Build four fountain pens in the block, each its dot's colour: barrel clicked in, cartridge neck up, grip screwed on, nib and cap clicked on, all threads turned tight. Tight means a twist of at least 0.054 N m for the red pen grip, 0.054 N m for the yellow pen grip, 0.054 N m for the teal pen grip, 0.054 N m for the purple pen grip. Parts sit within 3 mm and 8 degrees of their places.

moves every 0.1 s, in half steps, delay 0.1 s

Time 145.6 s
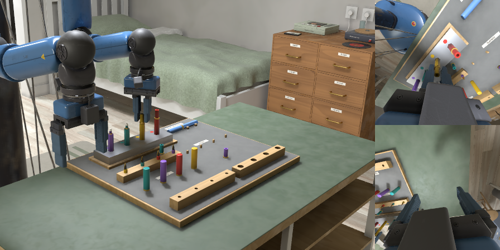C521 R448617502500600500433500426094e386573554 L471635609500600500597500476019e415590668

L500502503500600500500
L500502503500602500500
L501502504500602500500
L503502503498602501500
L501502504498602501500
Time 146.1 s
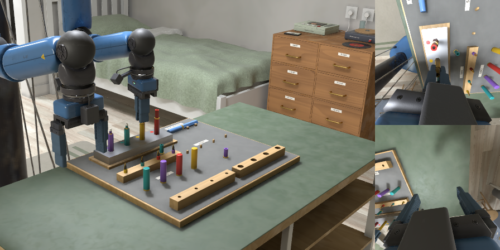C521 R448617502500600500433500426094e386573554 L470635609500600500543500410012e415590668

L501502504499602498497
L500502503499602498497
L500502503500602500504
L500502503500602500500
L500502503500602500500
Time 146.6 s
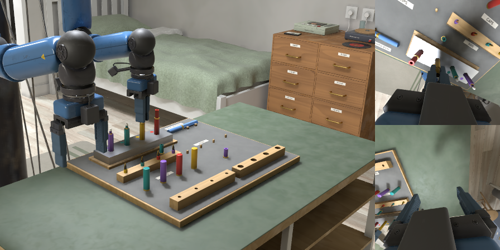C521 R448617502500600500433500426094e386573554 L471635610500600500451500413012e415590669

L501502504500604500500
L501502504500604500500
L501502504500602500500
L500502503500602500500
L500502503500602500500
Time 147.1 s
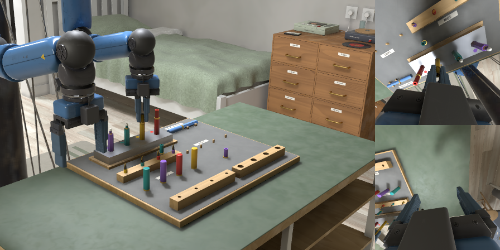C521 R448617502500600500432500426094e386573554 L471635610500600500400500492011e415590669

L500502503500602500500
L501502504498602501500
L501502504498602501500
L500502503500602500500
L500502503499602498500
